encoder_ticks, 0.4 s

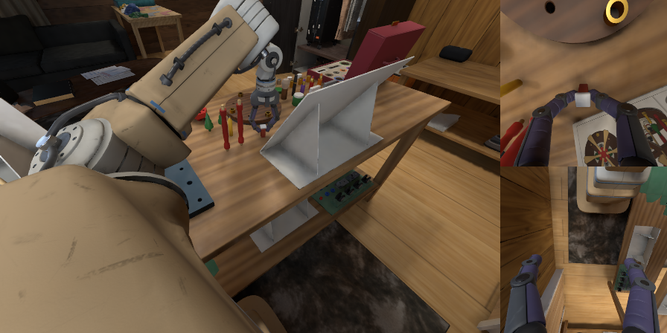R joints 144 19 -107 99 -84 45 76, 367 -177 211, 0 0 -100, 0 100 0, 126, tips 0 -74 146, 0 74 147. L joints 117 18 128 55 63 43 -13, 467 530 36, 0 0 -100, 89 -45 0, 14, tips 0 15 146, 0 -16 147. Torso joints 346. Base. Head 55 45. Camera 87 68 442, 40 58 -71, 82 -57 0
3684,2261,826,3175,1098,2564,2910,126,0,-74,146,0,74,147,3384,2250,3506,2674,2765,2534,1904,14,0,15,146,0,-16,147,346,0,0,2048,2674,2561

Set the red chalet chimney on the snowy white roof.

3684,2261,826,3175,1098,2564,2910,126,0,-74,146,0,74,147,3387,2250,3505,2674,2767,2537,1905,0,0,-5,136,0,13,132,346,0,0,2048,2674,2561
